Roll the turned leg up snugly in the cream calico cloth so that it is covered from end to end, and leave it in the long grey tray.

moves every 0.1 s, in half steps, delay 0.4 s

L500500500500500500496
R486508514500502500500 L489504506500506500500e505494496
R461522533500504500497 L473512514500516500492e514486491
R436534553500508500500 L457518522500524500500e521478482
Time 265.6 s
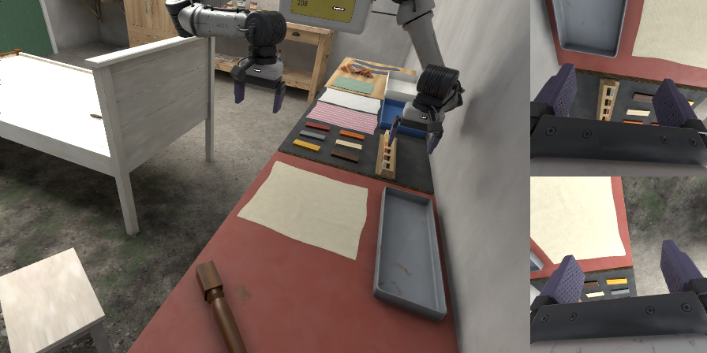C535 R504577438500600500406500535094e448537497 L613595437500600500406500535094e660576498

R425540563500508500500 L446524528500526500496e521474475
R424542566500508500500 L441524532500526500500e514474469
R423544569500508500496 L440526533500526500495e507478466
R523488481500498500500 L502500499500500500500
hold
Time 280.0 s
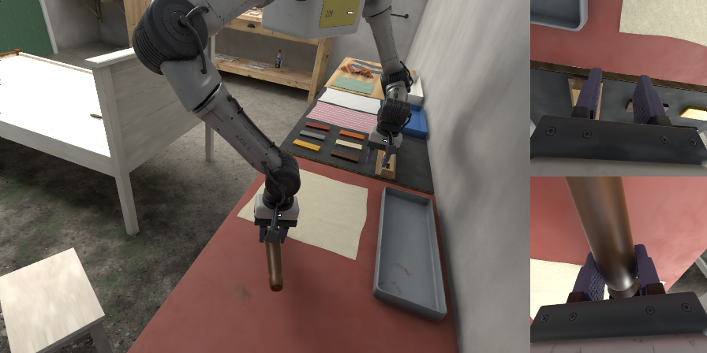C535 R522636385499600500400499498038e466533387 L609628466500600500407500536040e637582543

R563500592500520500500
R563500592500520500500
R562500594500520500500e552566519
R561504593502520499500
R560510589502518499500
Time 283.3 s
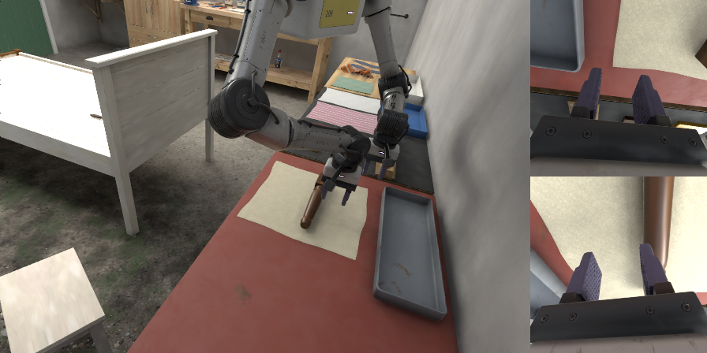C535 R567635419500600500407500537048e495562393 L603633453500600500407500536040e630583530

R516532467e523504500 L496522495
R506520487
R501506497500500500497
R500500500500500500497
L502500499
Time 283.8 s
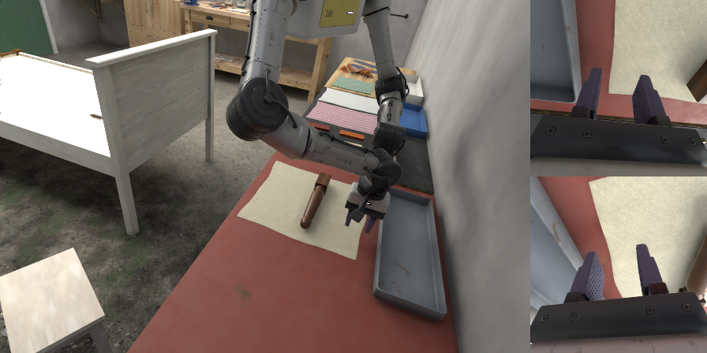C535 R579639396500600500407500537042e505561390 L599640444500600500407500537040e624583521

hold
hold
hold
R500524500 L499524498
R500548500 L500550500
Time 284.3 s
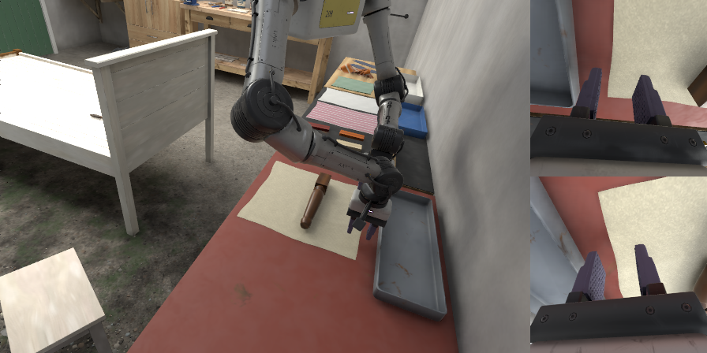C535 R579641395500600500407500537039e505561391 L599641444500600500407500537040e624584521

R499556503 L499556503
R498544501 L501542502
R500524500 L499522498
hold
hold
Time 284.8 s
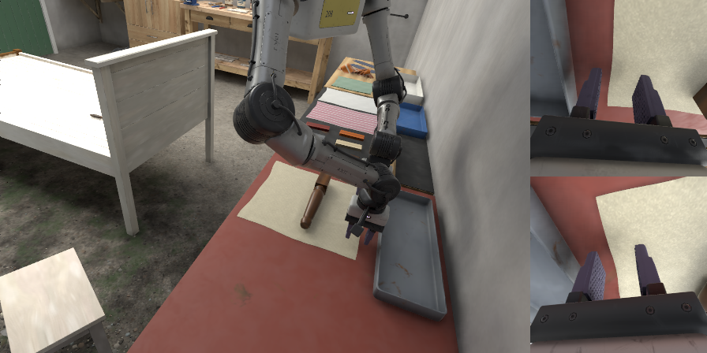C535 R579648395499600500407499537039e507564393 L599648444500600501407500537040e621584520

hold
R500504500499500498461 L499502503500500500460
hold
hold
L500504500
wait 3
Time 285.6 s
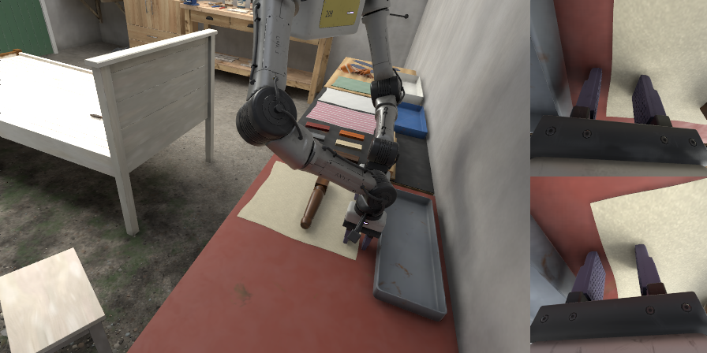C535 R579651395500600500407499537039e508565394 L599651444500600500407500537040e621585520

R501504502
hold
L503504503
hold
hold
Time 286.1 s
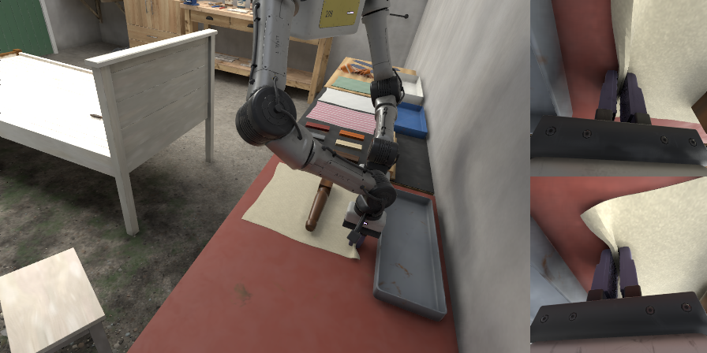C535 R579651395500600500407500537008e508565394 L599651444499600500407499537008e620585520

hold
R493480505 L496480506
R484456508 L486456509
R468434512 L471436513
R455426516e445458473 L459430515
R441428524e436454477 L446430522
R431438527e432456482 L437438525
R422456531e429460492 L428452531
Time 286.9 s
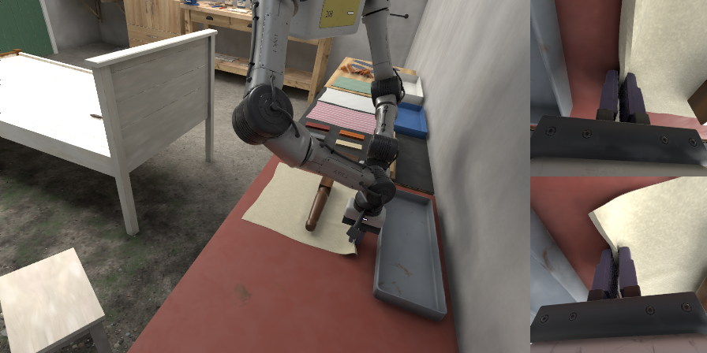C535 R578647396500600500407500537007e505564393 L598647445500600500407500537008e621585521

R414474533e429462498 L421468533
R411494537e431468504 L417484535
R415516535 L416502533
R429546528 L424528530
R448566521 L435548526
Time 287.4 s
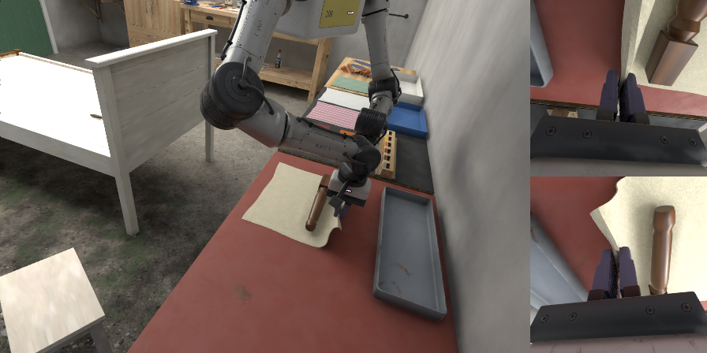C535 R561630402500600500407500537007e485551388 L582630451500600500407500537008e617587524

R469572515 L458558520
R484560508 L476552511
R494536502 L491532505
hold
hold
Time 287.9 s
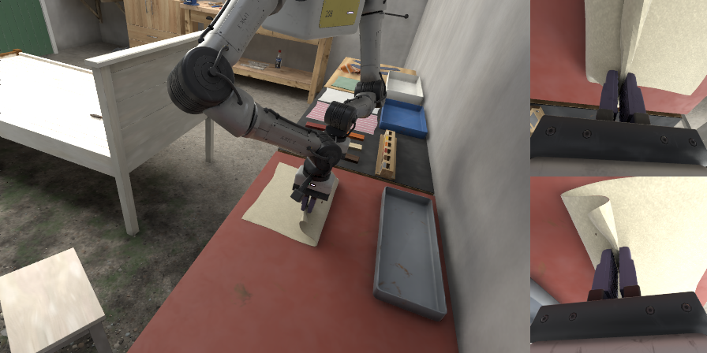C535 R543639410500600500407500537007e476551392 L563635458500600500407500537008e607591527

L500500500
hold
hold
R499500498500500500511 L500500500500500500511
hold
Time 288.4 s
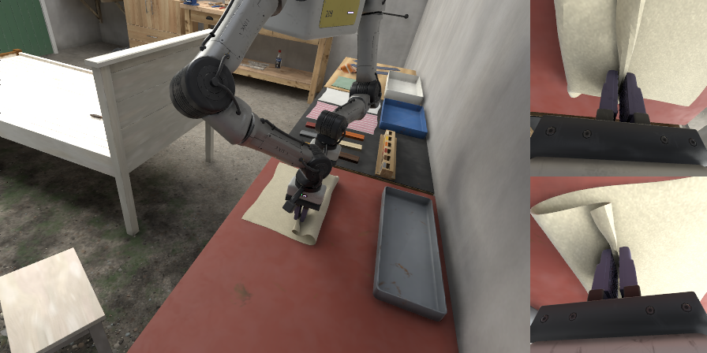C535 R542645410500600500407500537007e476553393 L561641459500600500407500537008e605591528

R500500500
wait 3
R487502505 L489506504
R465504515 L466512512
R435502526500500500510 L437516525500500500509e468506505
R412496534 L411516537
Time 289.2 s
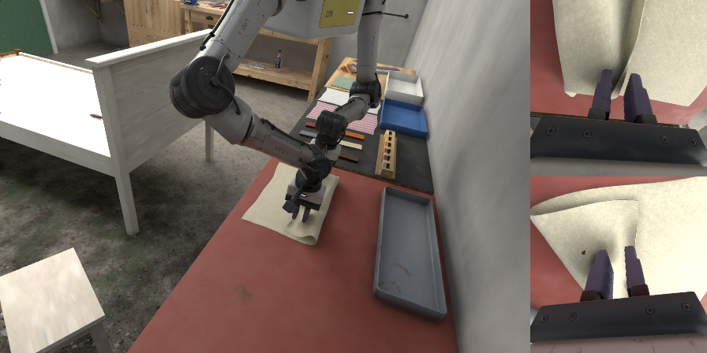C535 R542645410500600500407500537018e476553393 L561641459500600500407500537019e605591528

R401488538500500500509e446454503 L404506539500500500517
R402484540 L401494538
R411484537500500500504 L409490535500500500513
R424486530 L424490530
R450490520 L451494522
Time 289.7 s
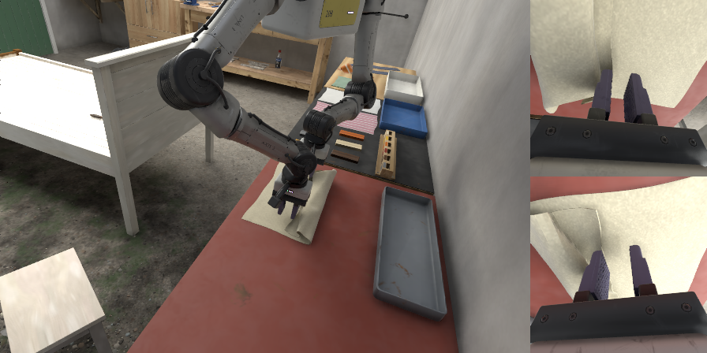C535 R528645416500600500407500537032e466547394 L547643465500600500407500537023e596593529

R478494510 L480498509
hold
L502500499
hold
hold
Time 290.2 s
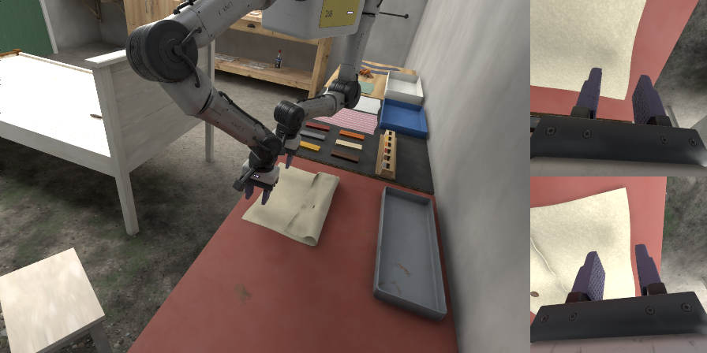C535 R510641423500600500407500537040e458539395 L529641472500600500407500537040e586594531

hold
hold
hold
R498522501 L498522501
R498542501 L498542501
R498548501 L499548503
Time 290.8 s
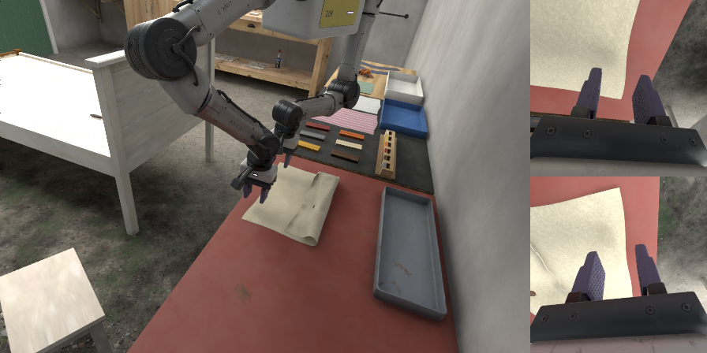C535 R509641423500600500407500537040e457538395 L529641472500600500407500537040e585594531

R500540500 L500540500
R499526498 L499526498
R500512500 L500512500
R500506500 L500504500
R500506500501500502460 L501504502500500500460
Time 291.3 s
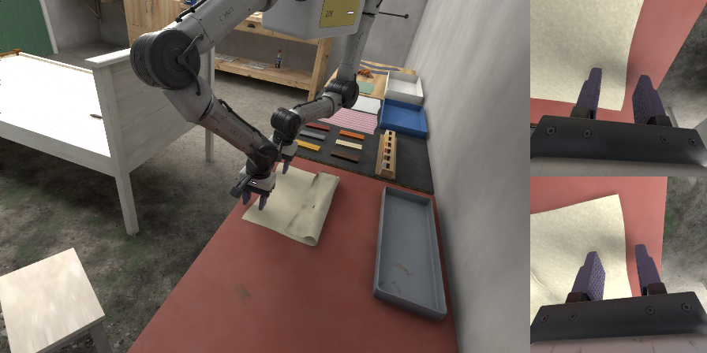C535 R509650423500600500407500537040e459544397 L528650472500600500407500537040e584594531

hold
hold
hold
L499504503501500502500
hold
hold
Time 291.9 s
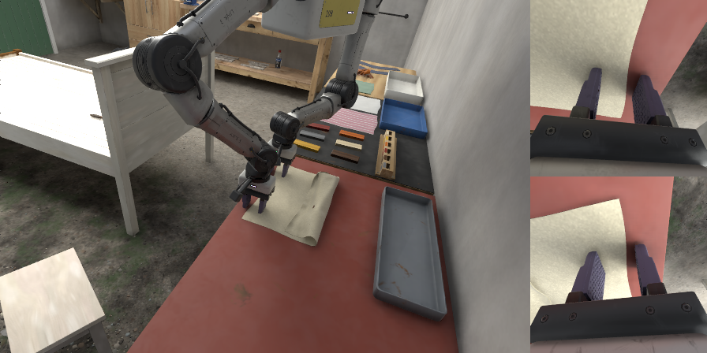C535 R509651423500600500407500537039e459545398 L528651472501600500407501537038e584594531

hold
hold
hold
hold
hold
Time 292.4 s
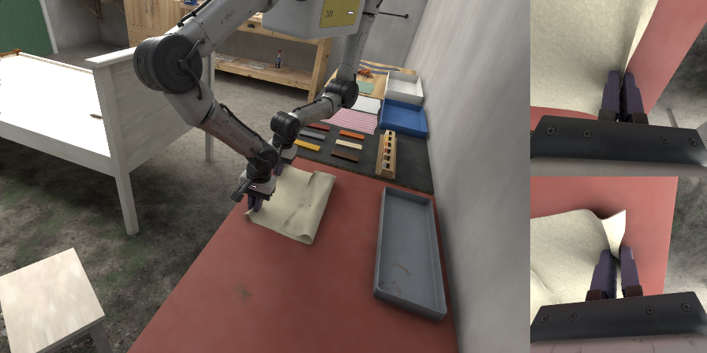C535 R510651423501600500407500537005e459545398 L528650471500600500407500537004e584594531

R502482499 L506484504
R509456497 L515458499e521500499
R524430489 L525434493e530498493
R536418483 L535420485
R549416478 L544420482
R556424478 L554426478
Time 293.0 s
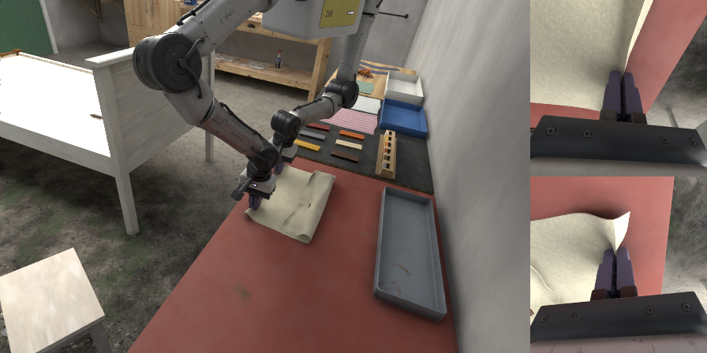C535 R510647423500600501407500537003e459543396 L529647472500600500407500537003e585594531

R567434473 L563434475
R574444471e529500479 L573442471
R582458468e540516481 L578456469
R586472467e547526483 L584472467
R589490465 L586488467
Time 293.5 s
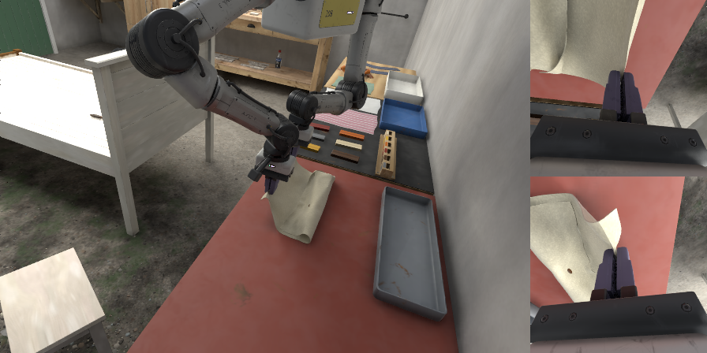C535 R522627418500600500407500537003e460535392 L541628467500600500407500537003e594593528

R591504463 L588500466
R587522464 L586518467
R580540469 L579534467
R569560473 L567556473
R556574478 L552570479
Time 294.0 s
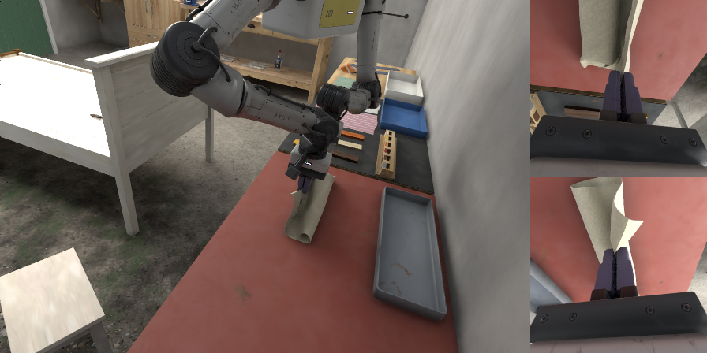C535 R544621409500600501407499537003e473542388 L562621459500600500407500537003e607590525

R546582481 L539582486
R541582483e553544517 L530586489
R533572486e546536515 L523578492
R526556489e535528515 L515560495
R512532493e519516510 L506534498
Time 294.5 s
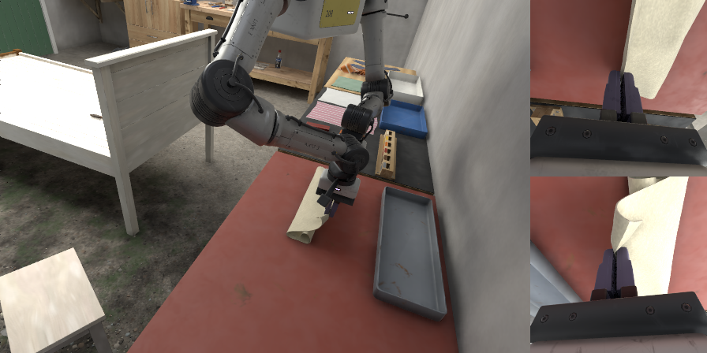C535 R560635403499600501407499537003e485554389 L578633452500600500407500537003e614588525

Re506506504 L500514500
hold
hold
R500500500
R500500500500502500515 L501500502500500500515
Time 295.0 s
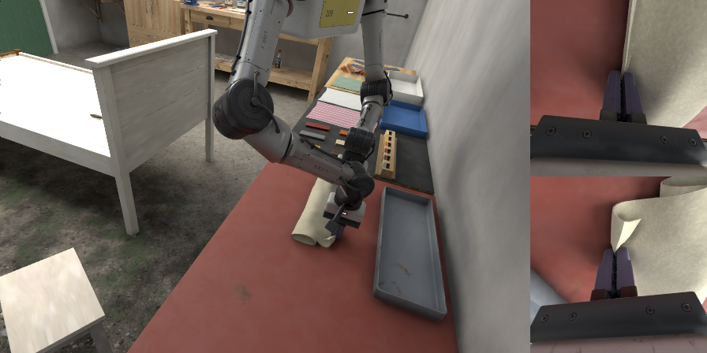C535 R567649400500600501407500537003e496563393 L582648451500600500407500537003e613588525

hold
hold
hold
hold
hold
hold
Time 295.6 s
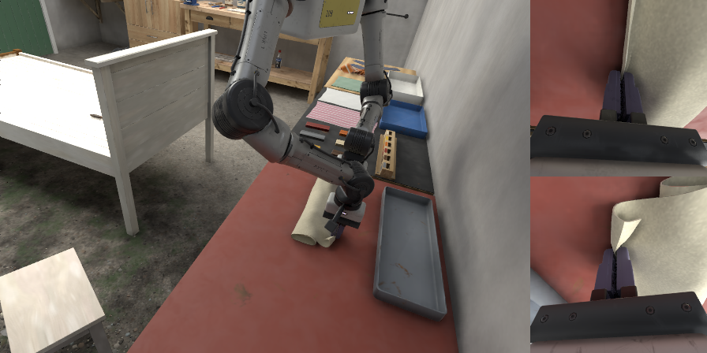C535 R567649400500600500407500537003e496563393 L582648451500600500407500537003e613589525

R517494494 L514496493
R539484486500500500513 L535488485500500500513
R541458483 L541464483
R519428493500498500531 L526436490500500500530
R472430510e462462478 L482434504
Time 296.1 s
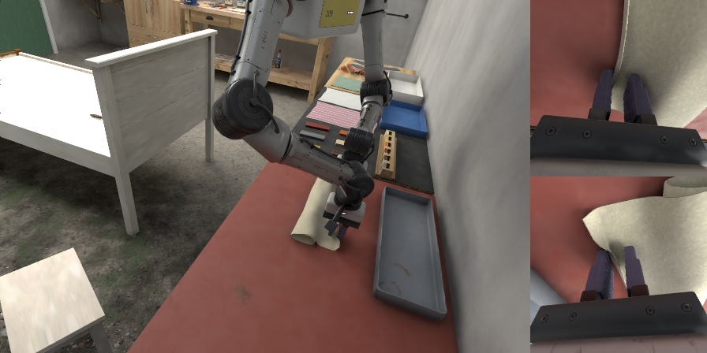C535 R567648400500600500407499537018e497563393 L583648451500600500407500537018e614588525

R432458525500500500539e439462484 L445454518500500500540
R409486535 L421478529500500500532
R403500538500500500534 L414494533500500500536e464514507
R414504533 L424500530
R431502527 L441502524
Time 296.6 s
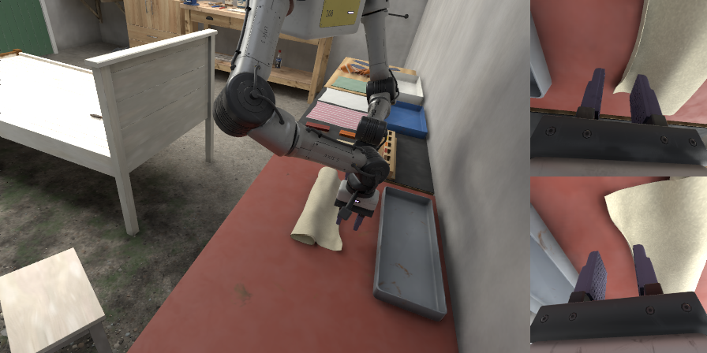C535 R569636399500600500407500537040e496559390 L586636449500600500407500537038e618587524

R457502518 L462502514
L483502506
R498500501
hold
R499500498
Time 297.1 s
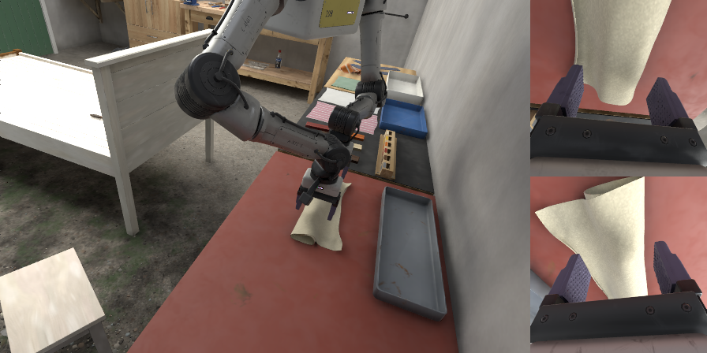C535 R547635408500600500407500537078e478551390 L567635456500600500407500536079e609590527

R500526500500502500500 L504524499500502500500
R504558499500504500500 L511556496500504500500
R503572501 L512572498500504500500
R501564502500502500500 L506564500
R497542499 L499542498
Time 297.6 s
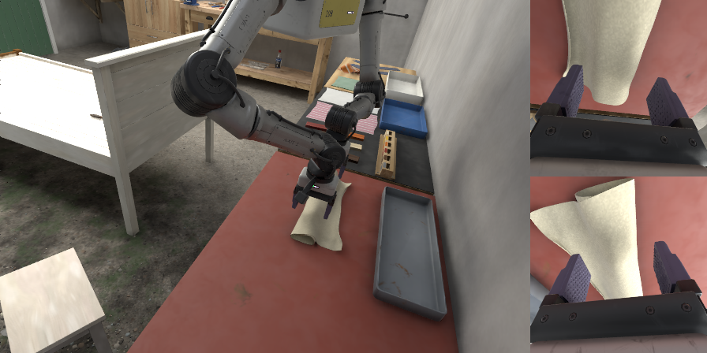C535 R547635407500600500407500537078e477551390 L566635456500600500407500537079e608590527

hold
hold
R500498500500500500460 L502500499500500500460
R501500502500500500460 L501500502500500500460
R501500502500500500460 L501500502500500500460
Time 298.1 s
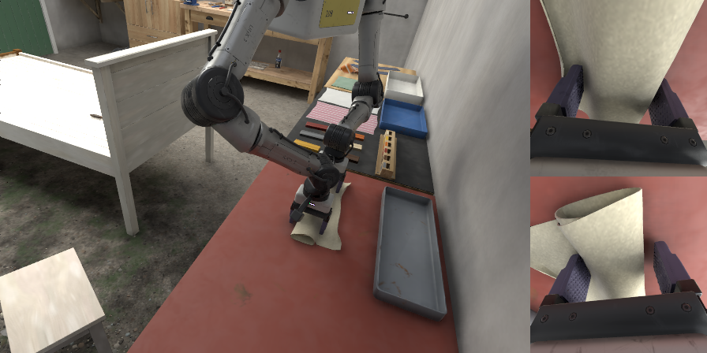C535 R547650407500600500408500539078e481558395 L568650456500600500408500539079e607591527

hold
R500500500500500500460
R500500500500500500460 L499500498500500500460
R500500500500500500490 L500500500500500500490
R500500500500500500490 L500500500500500500490
R500500500500500500490 L500500500500500500490
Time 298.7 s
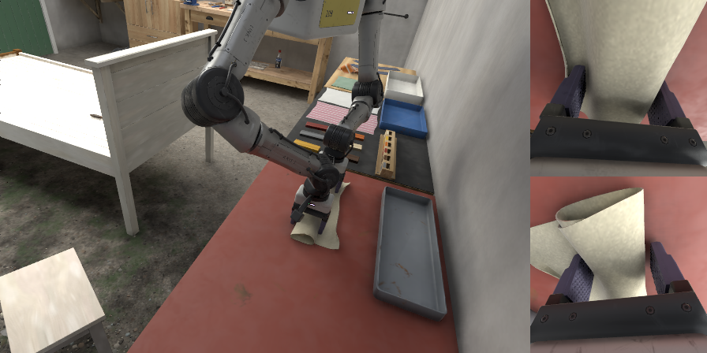C535 R548650408500600500408500539066e481558395 L568650456500600500408500539069e607591527

R500500500500500500490 L500500500500500500490
R500500500500500500490 L500500500500500500490
R500500500500500500490 L500500500500500500490
R500500500500500500490 L500500500500500500490
R500500500500500500490 L500500500500500500490
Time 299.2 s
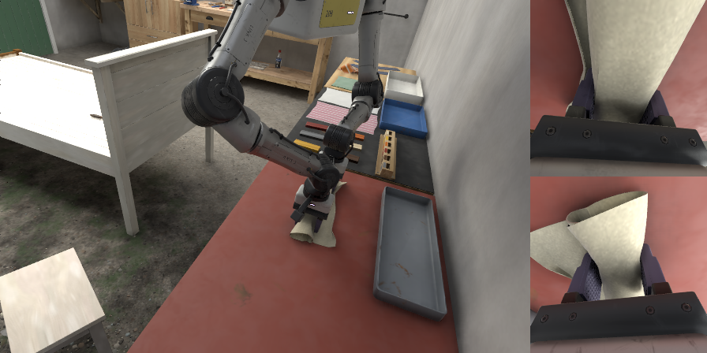C535 R548650408500600500408500539047e481558395 L568650456500600500408500539050e607591527

R500500500500500500490 L500500500500500500490
hold
hold
hold
hold
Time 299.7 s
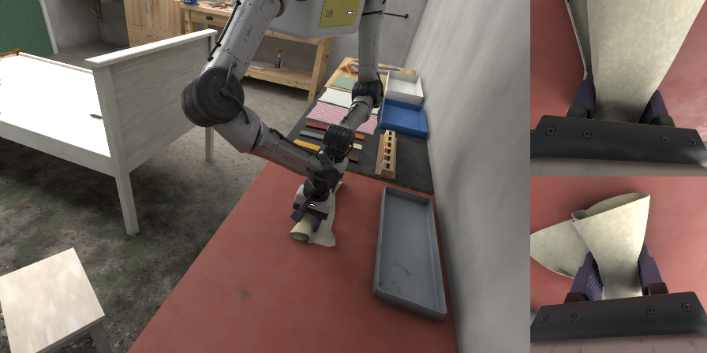C535 R548650407500600500408500539041e481558395 L568650456500600499408500539044e607591527

hold
hold
R500500500
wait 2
R504480499e500488489 L504482499
R509460497 L509462495
R521444488 L519444487
R533442479500498500500 L529440479502498499500
R555454465500498500490 L548452463
R571472449500498500500 L566470448500498500500
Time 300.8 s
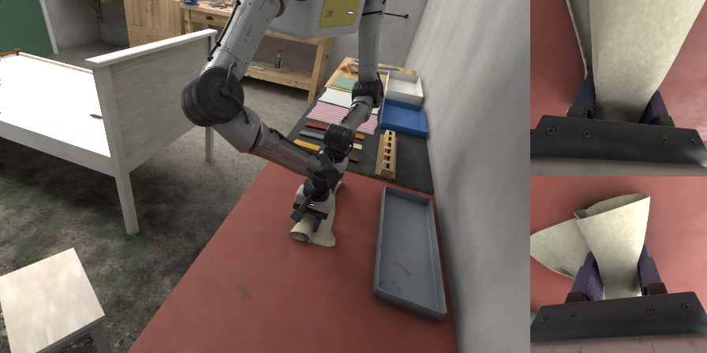C535 R548647407500600500408500539040e481556393 L568647456500600499408500539044e608591527

R584488439 L579486437
R588494438500498500500e574512488 L582494434500498500500
R590498437e581510489 L582498434
R591500441502496499490 L585498435500498500500
R596500448 L589498442500498500500
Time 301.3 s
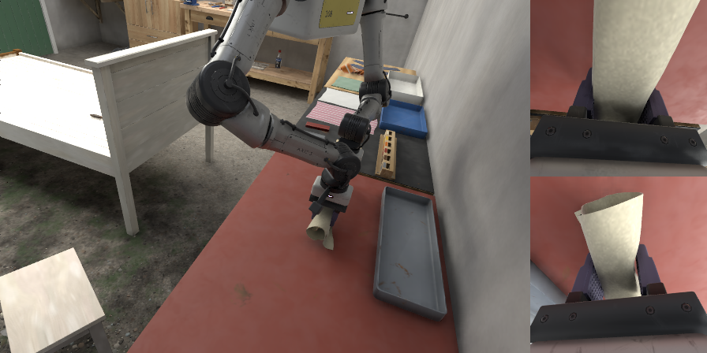C535 R560637399500600500407500538038e489555389 L580637448500600500407500537044e615587521

R598502454 L592500449
R601506461 L594506455
R598514466 L592512460499498498500
R583530472 L579528467
R569544479 L564542472
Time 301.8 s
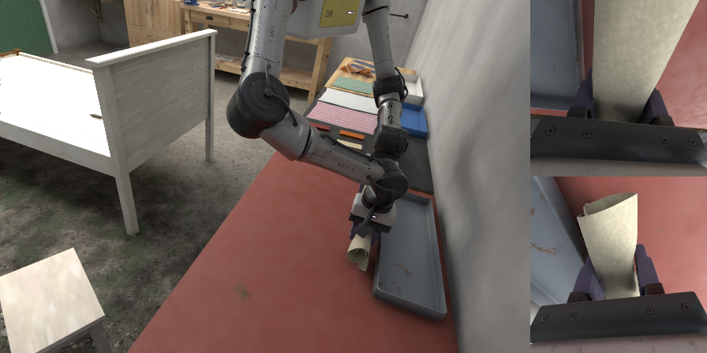C535 R580637384500600500407500536037e505558388 L599637434500600501407499536044e620581512

R554544485 L551542477
R548534487 L546534479
R540524487 L537522480
R531518491 L528516483
R516510498 L514508491
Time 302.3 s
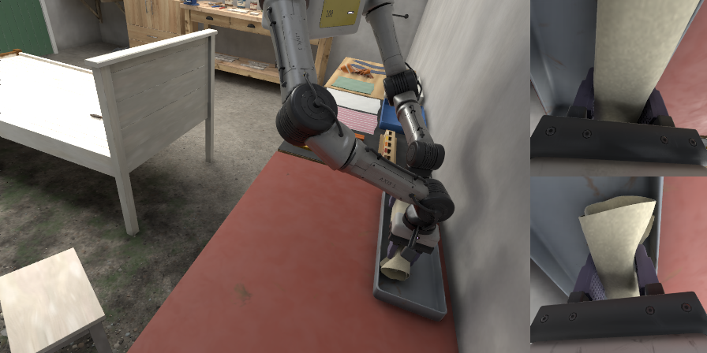C535 R602642375500600500407500536037e530562394 L621642426500600501407500536044e624575504

R508504504500498500500
R504502505
hold
hold
hold
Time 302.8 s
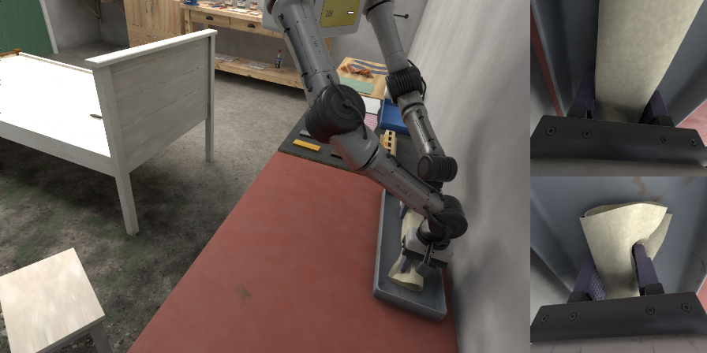C535 R610648372500600500407500536037e545563400 L629648422500600500407500536044e623570497

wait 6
R502502506500500500518 L499502498498500501518
hold
hold
L497502499
hold
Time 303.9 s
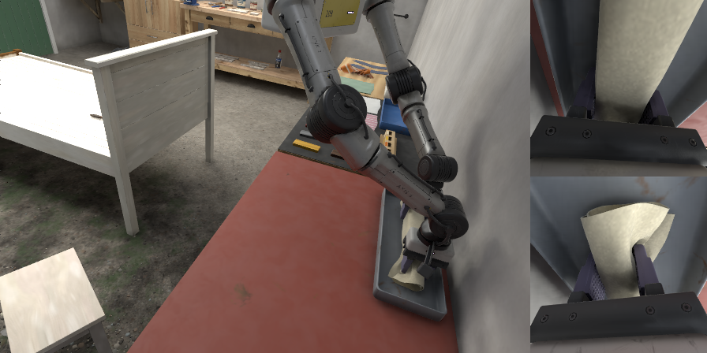C535 R611648372500600500406500535036e545563401 L630648422500600500407500536044e623570497

hold
hold
R500486500 L500486500
R500466500e478486476 L500466500
R499440498e465476464 L500440500e533498520
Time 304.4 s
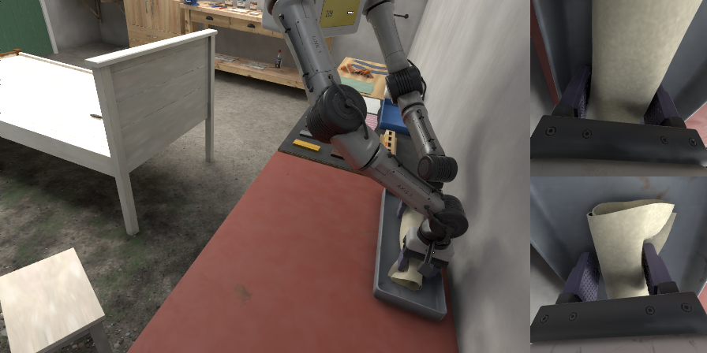C535 R611648373500600500406500535055e545563401 L629648422500600499407500536062e623570497

R497422497500500500505e459472458 L498422501500500500503e538494522
R485416505e446472458 L487416505e534498524
R466420512502500499510 L466422512503500501505e522504526
R444436522 L444436522
R429454526501500502510 L429454528500500500503
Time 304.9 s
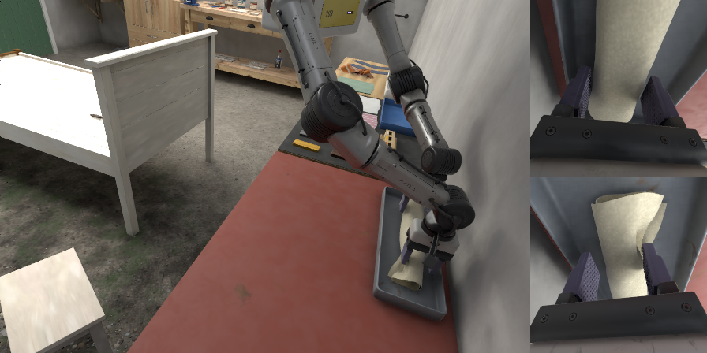C535 R611638373500600499406500535054e539559394 L629637422500600499407500536062e628570501

R430470530 L428470531500500500500
R439480526 L437480527
R459490517 L461488516
R481496507 L483494506
hold
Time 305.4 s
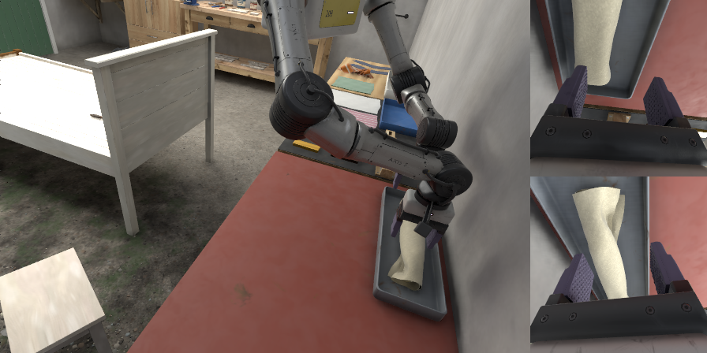C535 R599623377500600499406500535070e523555387 L618623426500600499407500536070e631573506

hold
hold
hold
hold
hold
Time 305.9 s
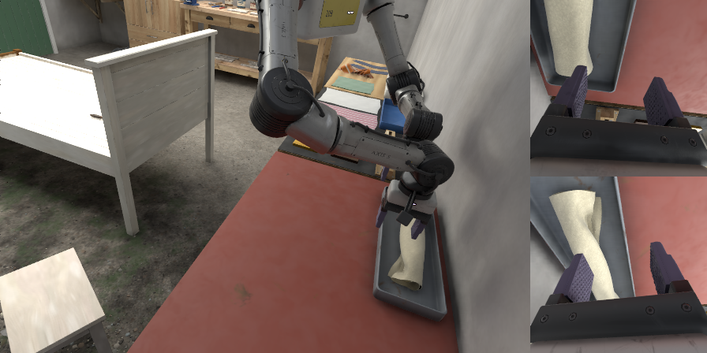C535 R592621380500600500406500535070e514553385 L611621429500600500406500535070e629575509

hold
hold
hold
hold
hold
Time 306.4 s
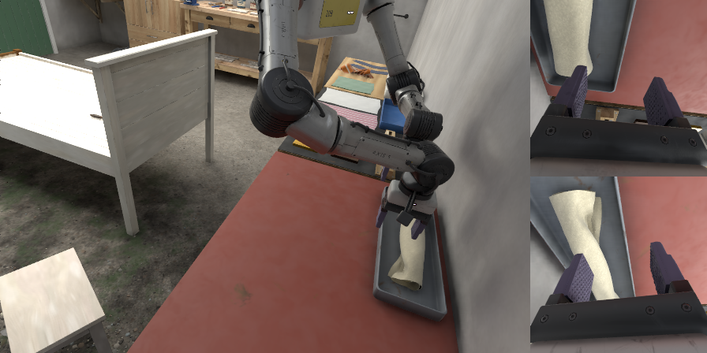C535 R592621380500600500406500535070e514553385 L611621429500600500406500535070e629575509

hold
hold
hold
hold
hold
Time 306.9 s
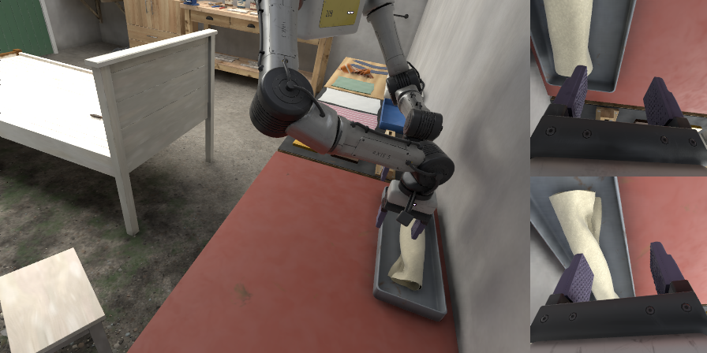C535 R592621380500600500406500535070e514553385 L611621429500600500406500535070e629575509

done
